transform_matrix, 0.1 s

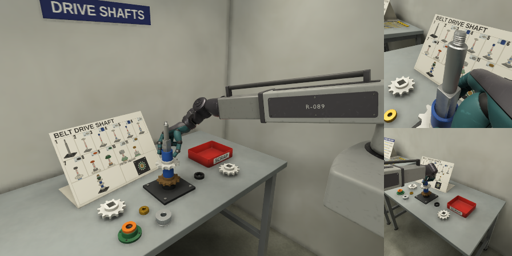R 674 309 167, -27 41 -87, 83 55 0, 50, tips 15 15 122, 24 80 123, 6 80 123, -9 31 78, -18 32 70. Base. Camera -82 680 560, 79 -51 -33, -55 -84 -1
matrix: -0.481 0.833 -0.272 0.674 0.726 0.553 0.409 0.309 0.491 -0.001 -0.871 0.167; gripper: 0.050; thumb: 0.015 0.015 0.122; index: 0.024 0.080 0.123; middle: 0.006 0.080 0.123; ring: -0.009 0.031 0.078; little: -0.018 0.032 0.070
base: 0.000 0.000 0.000

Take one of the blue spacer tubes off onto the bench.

gripper: 0.045; thumb: 0.015 0.016 0.122; index: 0.024 0.076 0.123; middle: 0.006 0.075 0.123; little: -0.018 0.032 0.071
